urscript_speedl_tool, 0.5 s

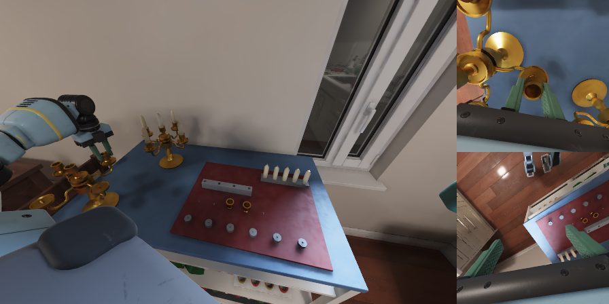R 249 106 51, 0 100 0, -86 0 50, 110. L -515 387 504, 0 100 -4, 39 4 92, 30. Base. Head 30 36. Camera 586, 0 59 81, 100 0 0

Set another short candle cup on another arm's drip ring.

speedl(in_tool([0.000, 0.000, 0.000, 0.00, 0.00, 0.00]), a=5) # right
rq_move(0) # right
speedl(in_tool([0.000, -0.001, 0.001, 0.01, 0.01, 1.78]), a=5) # left
rq_move(209) # left
set_base([0.000, 0.000, 0.000])
set_head([0.00, 0.00])
